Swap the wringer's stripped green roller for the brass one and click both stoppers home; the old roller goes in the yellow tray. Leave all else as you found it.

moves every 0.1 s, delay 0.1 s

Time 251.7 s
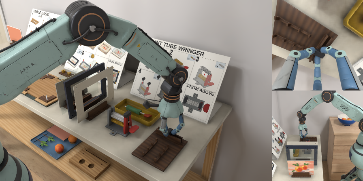C531 R533661442500600499560501580019t500484647i515509647m483509646e470546414

R500499500t500516491i481489488m519489489
R500492500t500526484i470483476m530483477
R499484500t500527482i468481473m532482474
R496475502t500525484i468483474
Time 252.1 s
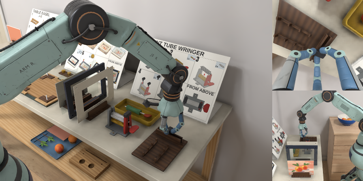C531 R533658442500600499560501580013t500488645i513507645m486507645e469545414

R491470505
R478469509m532484475
R466472513501500500500t500523485
R459477516
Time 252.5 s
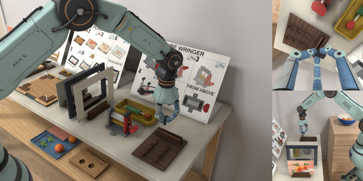C531 R526646445500600499560500580012t500489644i513508645m486507645e463536413

R457482517500500500500
R456485518500500500500
R455488518
R454491517501499500500
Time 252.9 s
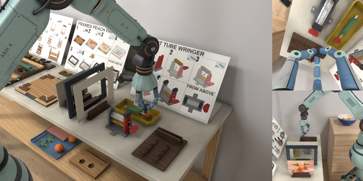C531 R510639451501600500560499580012t500489644i513508645m486507645e450523414

R454493518
R454496518i468482474m533485475
R455499518
R460504516501500500500
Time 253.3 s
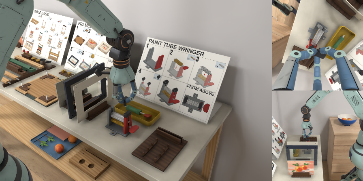C531 R487635460502600501559498581012t500489644i513508645m486507645e438516414

R467508513
R481511507
R493512503
R499509501
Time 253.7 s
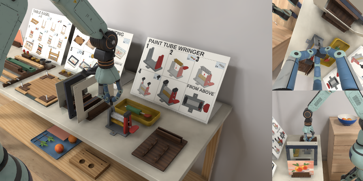C531 R475639465503600502559497581012t500489644i513507645m486507645e433514417

R500504500
hold
R500500500
hold
Rt500522486i467483473m533486474
hold
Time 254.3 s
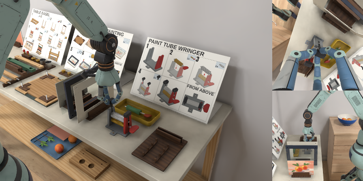C531 R475641465502600502559497581012t500489644i513508645m486507645e434515418

hold
R499501498501501499500
R498502497502502499500
R499506497
R500510499
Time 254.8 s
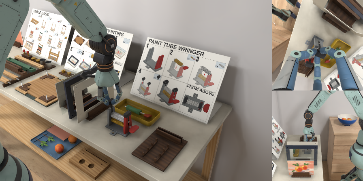C531 R474641464503600503560496580012t500489644i513508645m486507645e433514417

R500512500
R500513500
R500513500
R500512500
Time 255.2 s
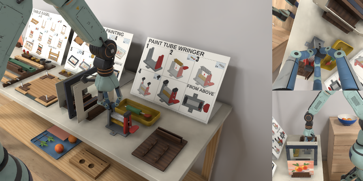C531 R474646464503600503560495580012t500489644i513508645m486507645e435516419

R500511500
R500512500t500524484i469482475m531483476
R500512500
R500510500
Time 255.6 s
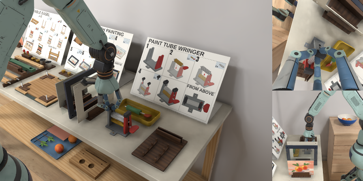C531 R474648464504600504560495580011t500490644i513507645m486507644e436517420

R501504502t500520487i469485476
R501500502
R501497502
R501495502
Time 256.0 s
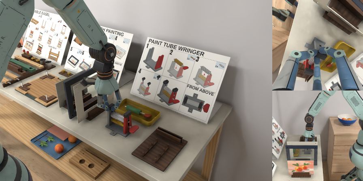C531 R474648463503600503560495580009t500491642i513505644m486506644e436517420

R501495501
R501495501
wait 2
R501497501t500511494i482492490m517492490
R501498501t500500499i499500500m501500500
Rt500498500i502501500m498501500
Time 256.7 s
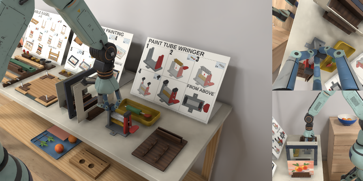C531 R474648464503600503560496580010t500490643i514505645m486506645e436517420

R501499501t500496500i503502500m497502500
Rt500491501i506505500m494505500
R500499500t500488502i507507501m493507501
R500492500t500490502i505506501m496505501
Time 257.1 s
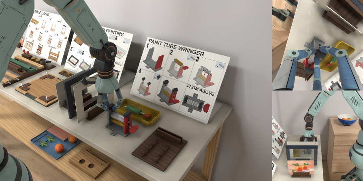C531 R475648464503600504560495580023t500482644i519508646m481509645e436517420

R500483500
R499474498501500499500t500498501
R499468494501500499500t500493501i506504501m494504501
R498465483503500497500t500481500i516510500m484509500
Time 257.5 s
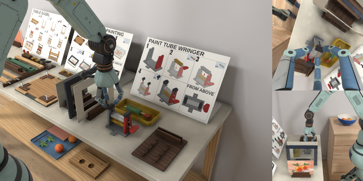C531 R474641464504600504560494580035t500475646i522512646m478513646e433514416

R497466473506500495500t500479500i518511500m481511500
R495468466508500494500m486508500
R495470463509499494500
R496474466508499494500
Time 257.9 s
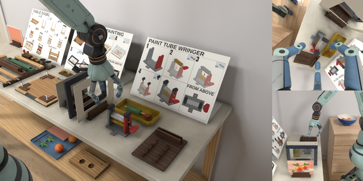C531 R473624451512598515559481578076t500453646i540523647m460523647e421503401

R496479472506500495500
R497485481504500497500
R498491488503500498500
R500496493
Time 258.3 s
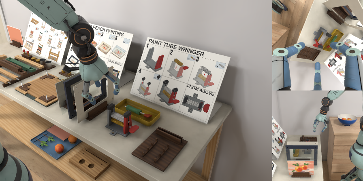C531 R472615441518595524557470576079t500452646i541524646m459524647e408498388

R500498497
R500499499500500500500
hold
hold
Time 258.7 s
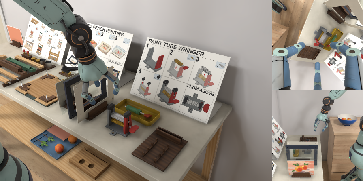C531 R472615439519595525557469576079t500452646i541524646m459524647e406497386

hold
hold
hold
hold
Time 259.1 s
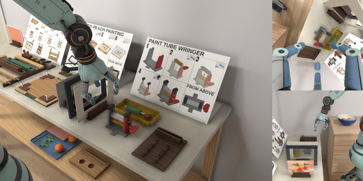C531 R472615439519595525557469576079t500452646i541524646m459524647e406497386

hold
hold
hold
hold
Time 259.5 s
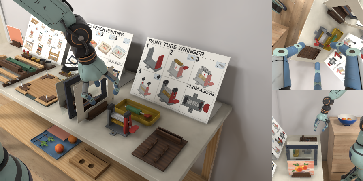C531 R472615439519595525557469576079t500452646i541524646m459524647e406497386

done
